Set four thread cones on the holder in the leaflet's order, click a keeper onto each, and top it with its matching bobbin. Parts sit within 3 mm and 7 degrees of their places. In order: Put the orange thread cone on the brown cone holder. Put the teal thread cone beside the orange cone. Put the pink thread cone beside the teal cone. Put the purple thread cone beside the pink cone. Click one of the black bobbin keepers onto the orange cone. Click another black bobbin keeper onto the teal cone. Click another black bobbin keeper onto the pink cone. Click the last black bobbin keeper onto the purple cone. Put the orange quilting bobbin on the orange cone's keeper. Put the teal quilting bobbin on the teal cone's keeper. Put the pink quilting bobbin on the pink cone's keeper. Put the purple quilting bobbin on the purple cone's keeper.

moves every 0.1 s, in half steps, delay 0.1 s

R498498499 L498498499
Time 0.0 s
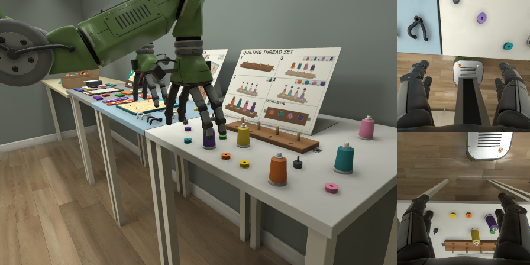C518 R495542391500600500438500578126t518426647i518574647m482574647r482426647e428499359 L457542470500600500562500422126t518574647i518426647m482426647r482574647e387495444

R504498491t500506500i500494500m500494500r500506500 L487498505500498500500
R516500477t500512500i500489500m500489500r500511500 L471498514500496500500
R530500455500502500500t500511500i500489500m500489500r500511500 L449498526500490500500
R546498437500504500500t500509499i500489499m500489499r500510499 L428498538500478500500
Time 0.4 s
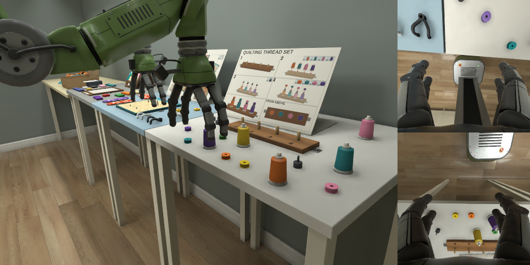C518 R499542386500600500438500579111t518437647i518563647m482563647r482437647e430499359 L452541473500600500565500424126t518574647i518426647m482426647r482574647e383495443

R553498425500506500500t500506500i500489500m500489500r500511500 L415498546500470500500
R557498420t500505500i500489500m500489500r500511500 L416498549500466500500
R549498432498504499500t500505500i500488500m500488500r500512500 L423498549502464501500
R538498448t500507500i500489500m500489500r500511500 L429498551501462503500
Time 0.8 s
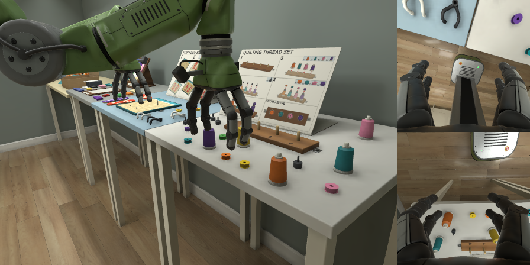C518 R510542371499600501441499581090t518444647i518550647m482550647r482450647e437500360 L435541483501600500581499441126t518574647i518426647m482426647r482574647e373496441

R523498470t500508500i500489500m500489500r500511500 L432498553501462503500
Rt500509500i500488500m500488500r500512500 L431498555502462501500
Rt500509500i500488500m500488500r500512500 L430496554502464501500
R496498499t500509500i500488500m500488500r500512500 L424498552499464502500
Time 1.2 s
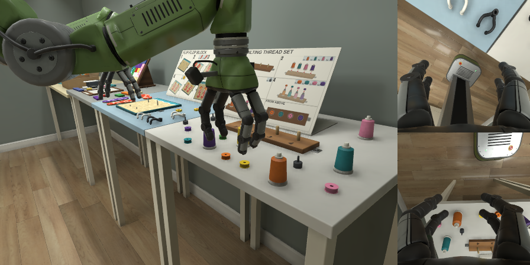C518 R513542367499600500441499581065t518455647i518536647m482536647r482464647e440500360 L422540494501600500594499465126t518574647i518426647m482426647r482574647e369496440

Rt500508500i500488500m500488500r500512500 L419498551500464500500
Rt500511500i500495500m500495500r500505500 L417498550502462501500
Rt500512500i500495500m500495500r500506500 L412496547502464501500
Rt500512500r500503500 L406496545501464503500
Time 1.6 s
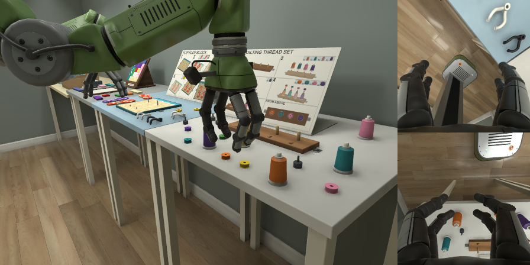C518 R513542367500600500441500581043t518468647i518527647m482527647r482473647e439500360 L404540505501600500600499492126t518574647i518426647m482426647r482574647e368496440

Rt500505498i500489497m500489497r500511497 L401496539501468503500
Rt500517494i500471489m500471489r500528489 L400498529502474501500
Rt500504499i500495499m500495499r500505499 L413498521502482501500
Rt500512497i500489496m500489496r500511496 L435498517501490503500e498504506
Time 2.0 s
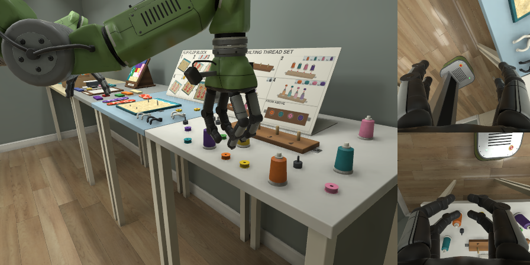C518 R513542367500600500441500581009t518482643i518507641m482507641r482492641e439500360 L385540512501600500599499511126t518574647i518426647m482426647r482574647e366495439

Rt500493503i500517505m500517505r500484505e500500500 L462498513501496503500e500510510
Rt500494503i500514504m500514504 L484500506
hold
hold
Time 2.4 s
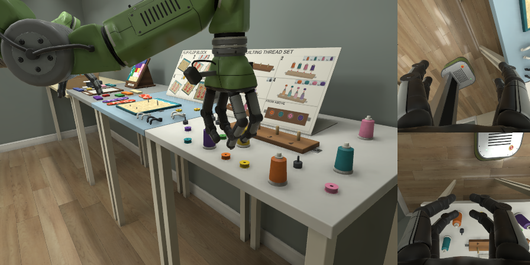C518 R513542367500600500441500581030t518477647i518522646m482522646r482478646e439500360 L380540514500600500599500513126t518574647i518426647m482426647r482574647e366496440

hold
hold
L497498498
hold
R497498498
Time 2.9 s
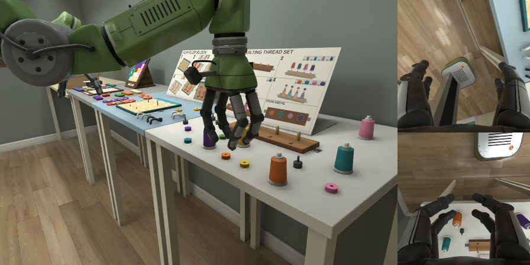C518 R513542367500600500441500581032t518476647i518524647m482524647r482477646e439500360 L380539514500600500599500513126t518574647i518426647m482426647r482574647e366496440

L498498499
hold
hold
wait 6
B502499500
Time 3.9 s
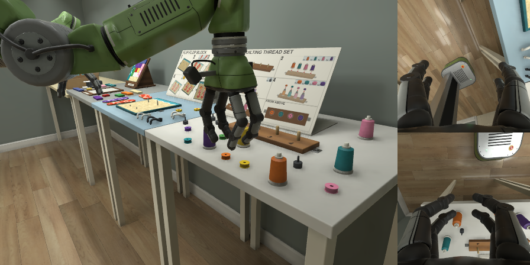C518 R513541367500600500441500581032t518476647i518524647m482524647r482477646e439500360 L380539514500600500599500513126t518574647i518426647m482426647r482574647e366496440

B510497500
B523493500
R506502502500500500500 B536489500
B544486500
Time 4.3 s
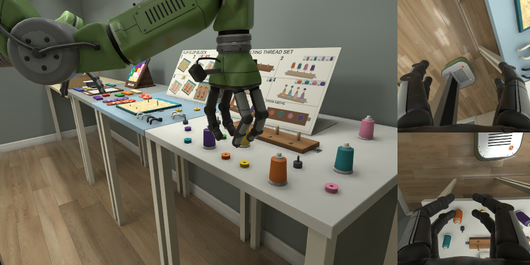C518 R519540370501600500441500581032t518476647i518524647m482524647r482477646e447500363 L386539516501600500599499513126t518574647i518426647m482426647r482574647e374496443

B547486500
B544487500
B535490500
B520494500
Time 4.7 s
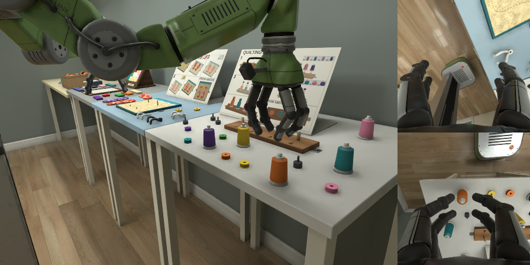C518 R540542378499600500441500581032t518476647i518524647m482524647r482477646e465500370 L407540525499600500599501513126t518574647i518426647m482426647r482574647e392496450

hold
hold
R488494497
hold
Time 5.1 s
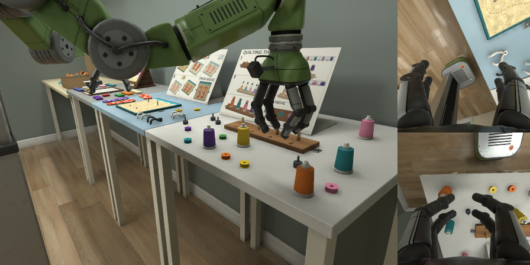C518 R539541377500600500441500581032t518476647i518524647m482524647r482477646e465500370 L405539524500600500599500513126t518574647i518426647m482426647r482574647e393496450

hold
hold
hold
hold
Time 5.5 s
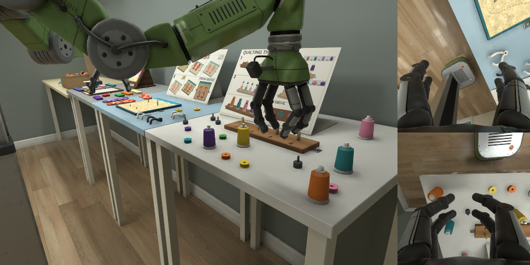C518 R541542378500600500441500581032t518476647i518524647m482524647r482477646e466500370 L408540525500600500599500513126t518574647i518426647m482426647r482574647e393496451

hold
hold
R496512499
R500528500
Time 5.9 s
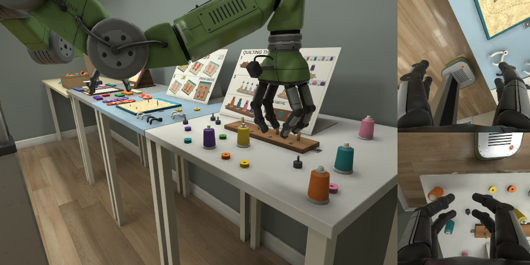C518 R539542378500600500441500581032t518476647i518524647m482524647r482477646e466500370 L407539524500600500599500513126t518574647i518426647m482426647r482574647e393496451

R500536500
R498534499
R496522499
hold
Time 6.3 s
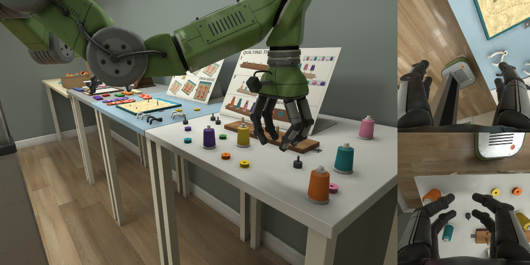C518 R540549378500600500441500581032t518476647i518524647m482524647r482476646e465503370 L407539524500600500599500513126t518574647i518426647m482426647r482574647e393496451

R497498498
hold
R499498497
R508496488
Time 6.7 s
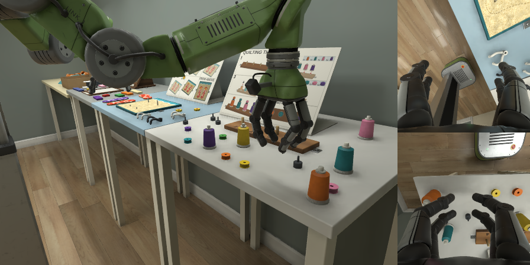C518 R539549378500600500441500581032t518476647i518524647m482524647r482476646e465503370 L407539524500600500599500513126t518574647i518426647m482426647r482574647e393496451

R519492476
R533488459
R544486445
R550488437
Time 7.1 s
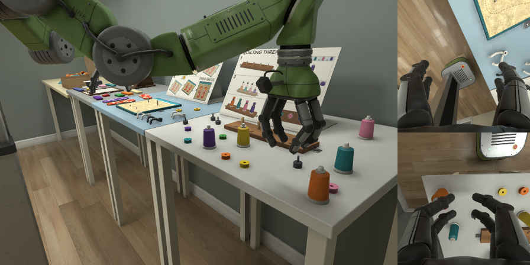C518 R546547370500600500441500581032t518476647i518524647m482524647r482476646e471502369 L407539524500600500599500513126t518574647i518426647m482426647r482574647e393496451

R549496439
R537508453
R522518471
R506514487
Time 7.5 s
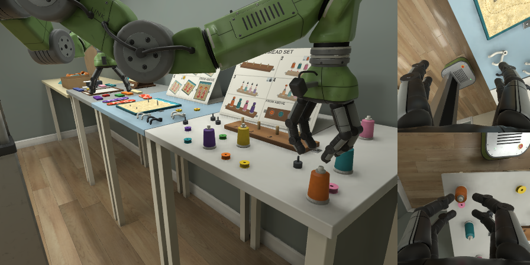C518 R554548361499600500441499581032t518476647i518524647m482524647r482476646e479502367 L407539524500600500599500513126t518574647i518426647m482426647r482574647e393496451

hold
R497498501499498497500
hold
hold
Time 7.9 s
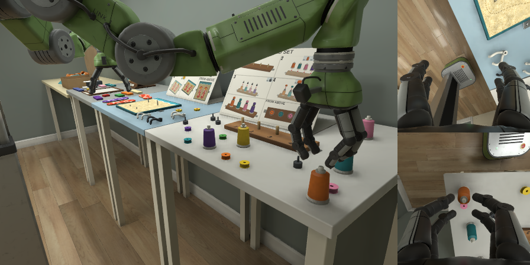C518 R554549360500600500441500580032t518476647i518524647m482524647r482476646e479502367 L407539524500600500599500513126t518574647i518426647m482426647r482574647e393496451

hold
hold
R498514499500502500500
R498528499
R498540499
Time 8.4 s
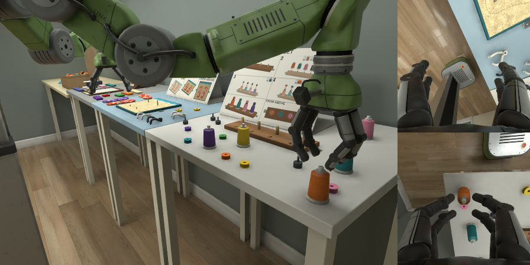C518 R554552360500600500441500581032t518476647i518524647m482524647r482476646e479503367 L407539524500600500599500513126t518574647i518426647m482426647r482574647e393496451

R498544499
R497540501
R497530501
R498516499
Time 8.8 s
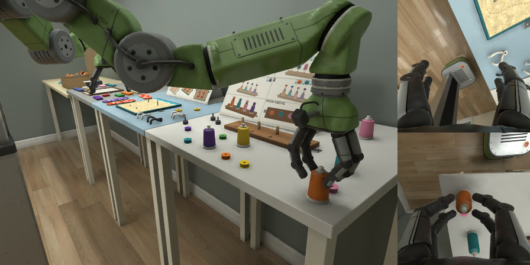C518 R555561360500600500441500581032t518476647i518524647m482524647r482476646e478506367 L407539524500600500599500513126t518574647i518426647m482426647r482574647e393496451

hold
hold
hold
Rt500506500i500494500m500494500r500505501
Ri500490500m500490500r500510501
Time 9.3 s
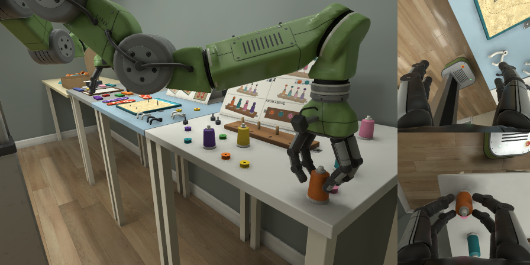C518 R554561360500600500441500581030t518477647i518523647m482523647r482477646e478506367 L407539524500600500599500513126t518574647i518426647m482426647r482574647e393496451

Rt500506500i500495500m500495500r500506500
Rt500506500i500495500m500495500r500506500
Rt500503499i500496499m500496499r500504499
Rt500507497i500489496m500489496r500511496
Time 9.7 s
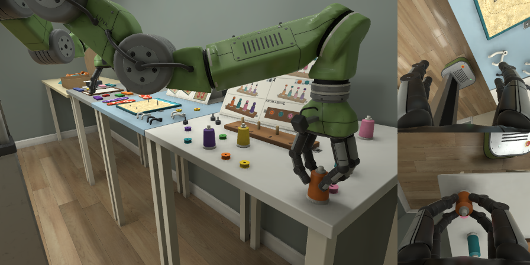C518 R554561360500600500441500581015t518485647i518516647m482516647r482485647e478506367 L407539524500600500599500513126t518574647i518426647m482426647r482574647e393496451

Rt500502499i500498499m500498499r500503499
Rt500507498i500492497m500492497r500509497
Rt500512496i500485494m500486495r500515494
Rt500514494i500481491m500482492r500519491
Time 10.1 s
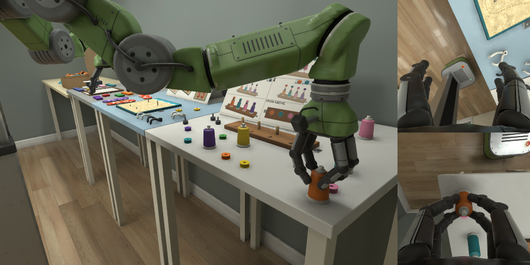C518 R554561360500600500441500581011t519487646i518514646m482513646r482488646e478506367 L407539524500600500599500513126t518574647i518426647m482426647r482574647e393496451

R496490502t500512495i500480491r500517492
R496474507t499510496i500483493m500486494r500514494
R493460529t499509497i500484494m500489496r500512495
R488456560t499508497i500485494m500490496r500511496
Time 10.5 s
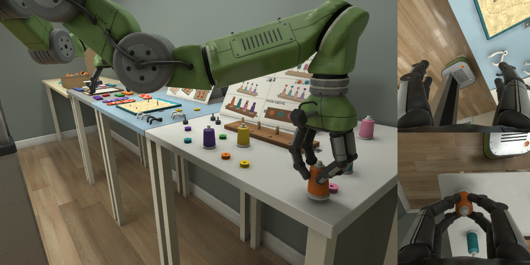C518 R554557363501600500441500581011t519488646i518515646m482511645r482489645e477505368 L407539524500600500599500513126t518574647i518426647m482426647r482574647e393496451

R485460586t499507497i500486494m500491496r500510496
R483466600t499506497i500488495m500493497r500507497
R481472606t499505498i500490496m500495498r500505498
R481476606t499504499i500491497m500496499e502490526
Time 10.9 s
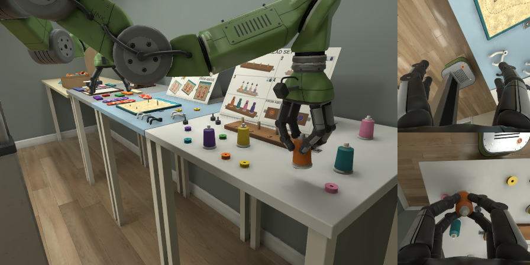C518 R551550383501600499441501581011t519488646i518515646m482512645r482489646e476502372 L407539524500600500599500513126t518574647i518426647m482426647r482574647e393496451

R480478607t499505498i500490496m500495498e506492526
R480480607502500501500r500506498
R483484607t499505498i500491496r500505498
R482486609m501495498
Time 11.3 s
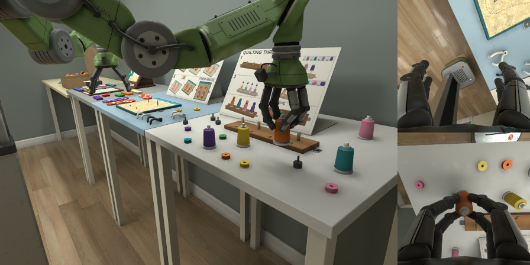C518 R547546405500600499441501581011t519487646i518515646m482512646r482489646e477500378 L407539524500600500599500513126t518574647i518426647m482426647r482574647e393496451

R482486609
R480488607i501490496r501506498
R481490606t499506498i501489496m501494498r501506498
R480492607
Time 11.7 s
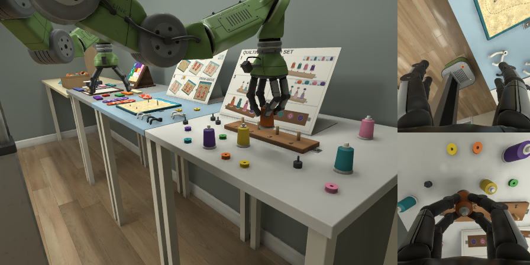C518 R544544428500600499441501581012t519487646i518515646m482512646r482489646e481496387 L407539524500600500599500513126t518574647i518426647m482426647r482574647e393496451

R482492609
R482494609
R483496607t499505498i501491496m501495498r501505498
R480500607i501491497m501496499r501504499
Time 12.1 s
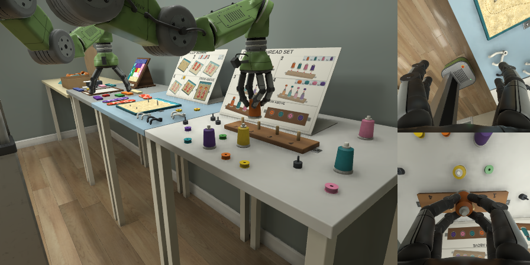C518 R540543451500600499441501581012t519487646i518515646m482512646r482489646e485491399 L407539524500600500599500513126t518574647i518426647m482426647r482574647e393496451

R482506604t499504498i501492497m501496499r501504499
R483512600i501492497m501496499r501504499
R486522580i501492497m501496499r501504499e515488556 Le501498503
R491530549i501491496m501496498r501504498
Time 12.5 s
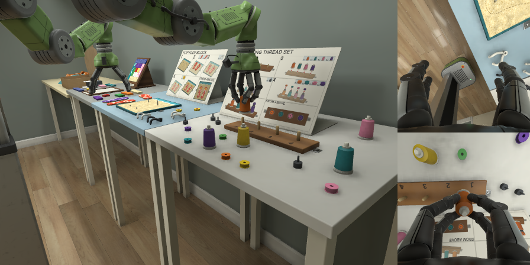C518 R537546472500600499441501581012t519487646i518515646m482513646r482488646e489486412 L407539525500600500599500513126t518574647i518426647m482426647r482574647e393496451

R495526521t499506498i501489496m501494498r501506498
R499512504i501489495m501494497r501506497
Rt499507497i501487495m501492497r501508497
Ri501488495m501493497r501508497
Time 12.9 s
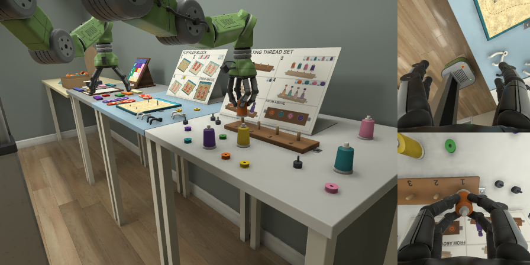C518 R536550475500600500441500581012t519487646i518514646m482512646r482488646e489487414 L407539525500600500599500513126t518574647i518426647m482426647r482574647e393496451

Ri501488495m501493497r501508497
Ri501487494m501492497r501509496
Rt499508497i501485494m501491497r501510496
R502498497t499509497i501485494m501491497r501510496
Ri501485494m501491497r501510496
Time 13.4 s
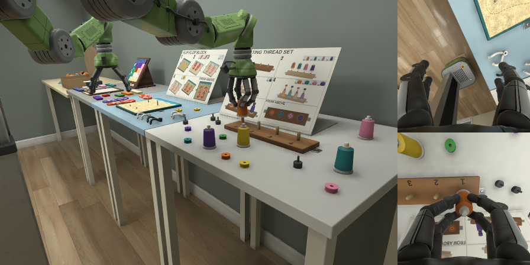C518 R537550475500600500441500581011t519487646i518514646m482512646r482488646e489487414 L407539525500600500599500513126t518574647i518426647m482426647r482574647e393496451

Rt499508497i501486494m501491497r501510496
Rt499507497i501487495m501493497r501508497
Rt499506498i501489496m501495498r501506498
Rt499504498i501491496m501497498r501504498
R499502497i501492497m501497499r501503499
R499508497i501492497m501497499r501503499
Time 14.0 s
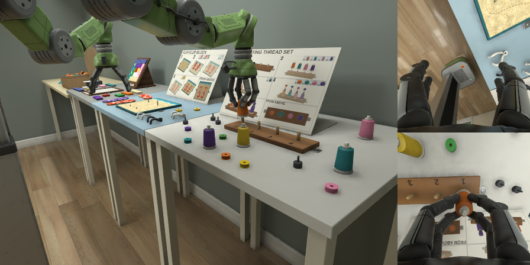C518 R537550475500600500441500581012t519487646i518514646m482513646r482488646e489487414 L407539525500600500599500513126t518574647i518426647m482426647r482574647e393496451

R498516496t499506498i501489495m501495498r501506498
R498522496t499509496i501485493m501490496r501510496
R499524497i501484493m501489496r501510496
R499524497i501484493m501491496r501510496
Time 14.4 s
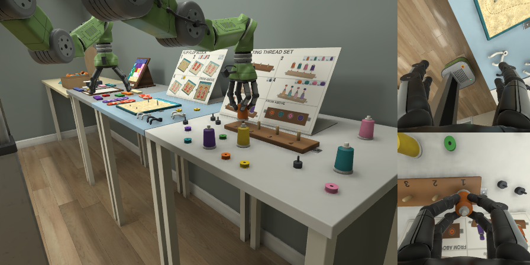C518 R537554475500600500441500581011t519487646i518514646m482512645r482488646e489488414 L407539525500600500599500513126t518574647i518426647m482426647r482574647e393496451

R498520496i501484493m501491496r501511495
R498516496i501484493m501491496r501511495
Ri501484493m501491497r501511496
Rt499510496i501483492m501490496r501512495
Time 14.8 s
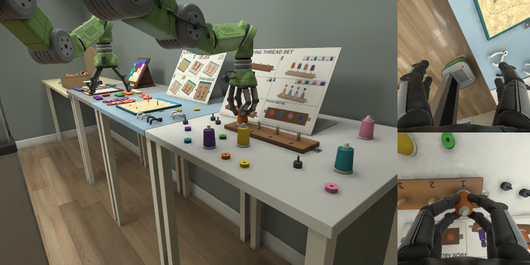C518 R537558475500600500441500581011t519487646i518514646m482512645r482488646e489489414 L407539525500600500599500513126t518574647i518426647m482426647r482574647e393496451

Ri501482492m501489496r501513495
Ri501482492m501489496r501512495
Rt500508497i501487494m501492497r501509496
Rt500503499i500495498m500497499r500503499
R499498497t500499500i500501500m500501500r500499500
Rt500499500i500502500m500502500
Rt500498500i500502500m500502500r500498500
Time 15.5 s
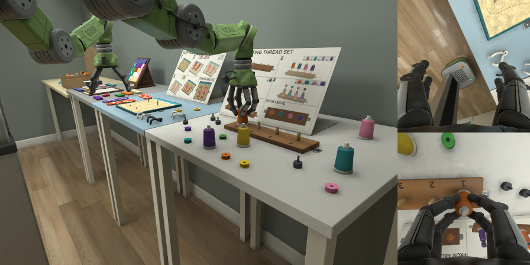C518 R537558475500600500441500581014t519486646i518515646m482513646r482487646e489489414 L407539525500600500599500513126t518574647i518426647m482426647r482574647e393496451

Rt500498500i500503500m500502500r500497500
R499494497t499494500i500506500m500506500r500492500
R499476494t499491500i500508500m500511500r500489500
R503456488t500493500i500506500r500492500
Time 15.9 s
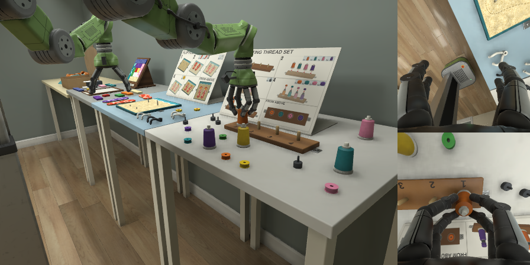C518 R537556475500600500441500581025t518480646i518521646m482519646r482481646e489489414 L407539525500600500599500513126t518574647i518426647m482426647r482574647e393496451

R515438467m500506501r500495501
R529430443m500501501
R541442419
R548458404
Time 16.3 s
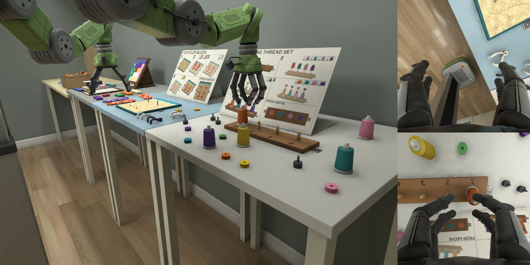C518 R542543465501600500441500581032t519476646i518524646m482524647r482476647e490488408 L407539525500600500599500513126t518574647i518426647m482426647r482574647e393496451

R551476397
R552488395
R498498499500500500500
hold
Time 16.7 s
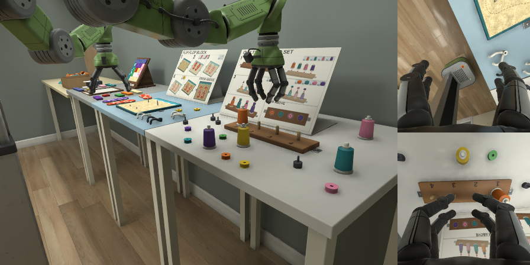C518 R550540450500600501441499581032t519476646i518524646m482524647r482476647e491488400 L407539524500600500599500513126t518574647i518426647m482426647r482574647e393496451

hold
hold
hold
R500500493
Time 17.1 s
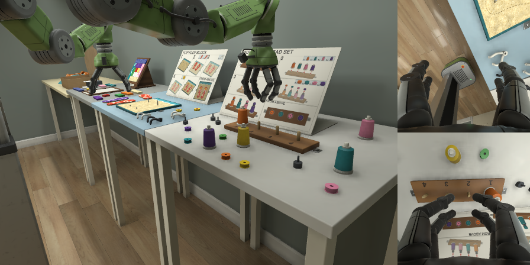C518 R547540455500600500441500581032t519476646i518524646m482524647r482476647e491488402 L407540525500600500599500513126t518574647i518426647m482426647r482574647e393496451

R509502480
R518504464
R528506441
R538510422
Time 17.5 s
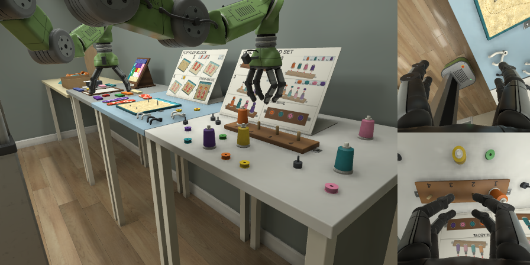C518 R551541448500600500441500581032t519476646i518524646m482524647r482476647e491489399 L407539524500600500599500513126t518574647i518426647m482426647r482574647e393496451

R545512409
R547512406
R545512405
R545512405
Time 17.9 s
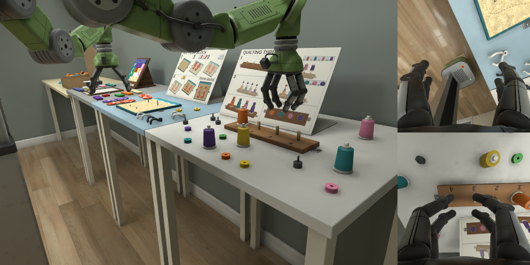C518 R561544429500600501441499581032t519476646i518524646m482524647r482476647e494491391 L407539524500600500599500513126t518574647i518426647m482426647r482574647e393496451

R547512406
R547512406
R547512406
R545512405
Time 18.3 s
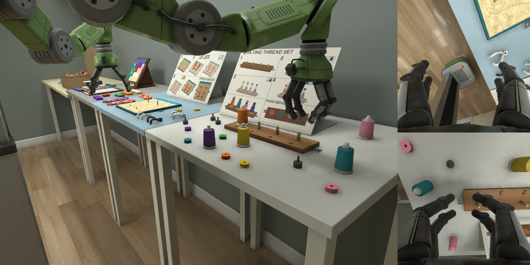C518 R571547409500600501441499581032t519476646i518524646m482524647r482476647e498492384 L407539524500600500599500513126t518574647i518426647m482426647r482574647e393496451

R544510407
R542510413
R535508427
R523506448
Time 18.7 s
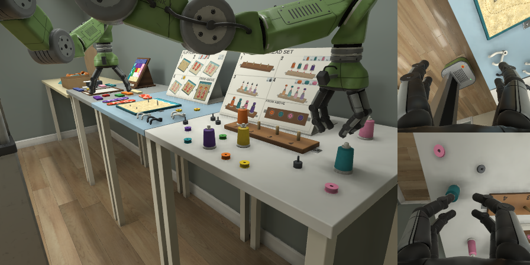C518 R580549391500600501441499581032t519476646i518524646m482524647r482476647e504491378 L407539524500600500599500513126t518574647i518426647m482426647r482574647e393496451

R511502473498498499500
hold
R498496499
hold
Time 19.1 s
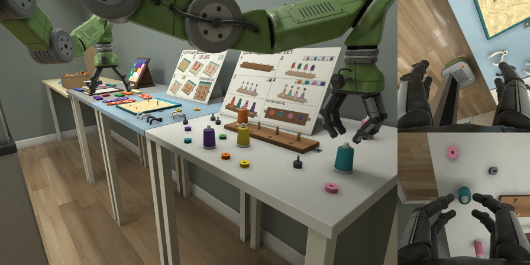C518 R581550388500600500440500580032t519476646i518524646m482524647r482476647e505491376 L407539524500600500599500513126t518574647i518426647m482426647r482574647e393496451

hold
hold
R496500502
hold
hold
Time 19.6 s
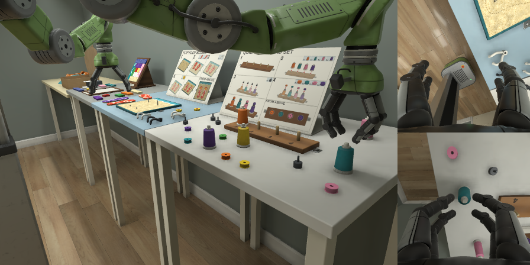C518 R581550388500600500441500580032t519476646i518524646m482524647r482476647e505491377 L407539524500600500599500513126t518574647i518426647m482426647r482574647e393496451

R497496501
hold
hold
R498512499500502500500e500494500
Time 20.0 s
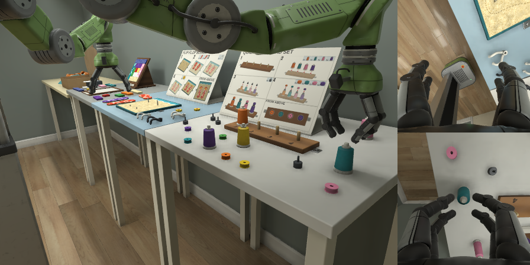C518 R581550388500600500441500580032t519476646i518524646m482524647r482476647e505491377 L407539524500600500599500513126t518574647i518426647m482426647r482574647e393496451

R498528499
R497540498
R497544501
R497538501
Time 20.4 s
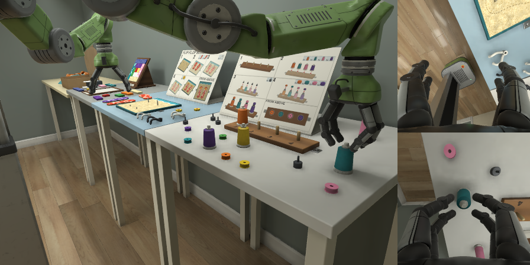C518 R581557388500600500441500581032t519476646i518524646m482524647r482476647e505492377 L407539524500600500599500513126t518574647i518426647m482426647r482574647e393496451

R497528501
R498514499
hold
hold
